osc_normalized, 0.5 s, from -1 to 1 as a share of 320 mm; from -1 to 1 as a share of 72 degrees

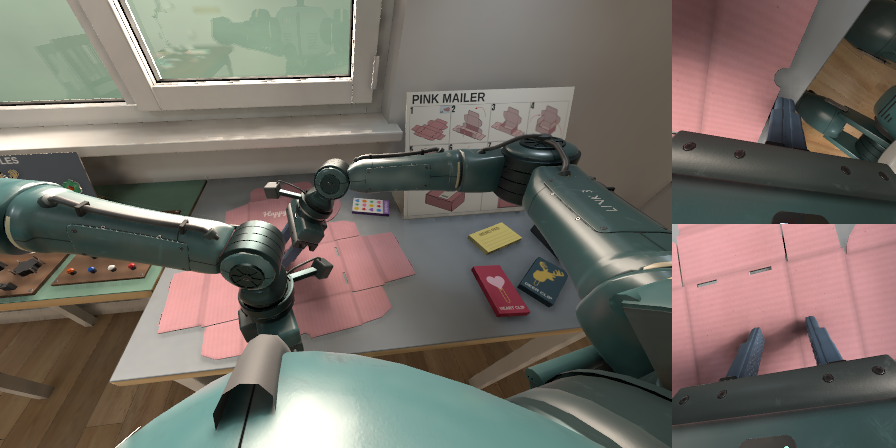R 453 7 18, 0 56 -83, 100 0 1, 51. L 253 24 14, -17 -1 -99, -97 -16 17, 0. Base. Head -15 45. Camera 104 -21 431, 69 -18 -70, -26 -97 0

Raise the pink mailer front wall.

[-0.004, -0.002, 0.000, 0.000, 0.000, 0.000, 0.09, 0.016, 0.002, 0.007, 0.000, 0.000, 0.000, 1.00, 0.000, 0.000, 0.000, 0.000, 0.000]
